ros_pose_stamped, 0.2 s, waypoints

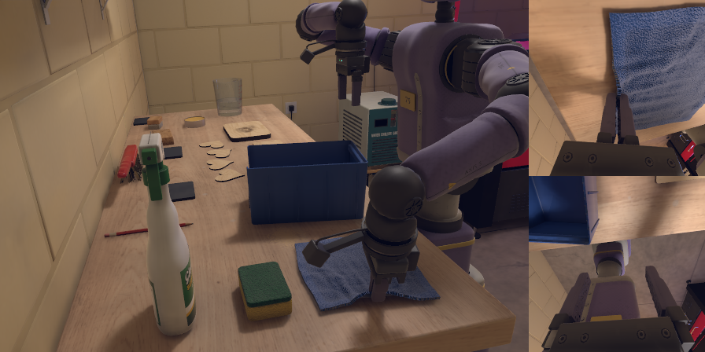R 219 -61 213, 0 0 -100, 0 -100 0, 68. L 352 377 26, -4 -24 -97, -16 -96 24, 3. Camera 598 838 408, -18 -91 -37, -98 21 -5
right_pose: {position: {x: 0.2186, y: -0.0613, z: 0.2126}, orientation: {x: 1.000, y: 0.000, z: -0.001, w: 0.001}}
right_gripper: {position: 0.0680}
left_pose: {position: {x: 0.3517, y: 0.3772, z: 0.0259}, orientation: {x: 0.989, y: -0.082, z: -0.008, w: 0.122}}
left_gripper: {position: 0.0029}

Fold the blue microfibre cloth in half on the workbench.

right_pose: {position: {x: 0.2189, y: -0.0613, z: 0.2125}, orientation: {x: 1.000, y: 0.000, z: 0.000, w: 0.001}}
left_pose: {position: {x: 0.3522, y: 0.3734, z: 0.0351}, orientation: {x: 0.989, y: -0.096, z: -0.008, w: 0.110}}
left_gripper: {position: 0.0049}
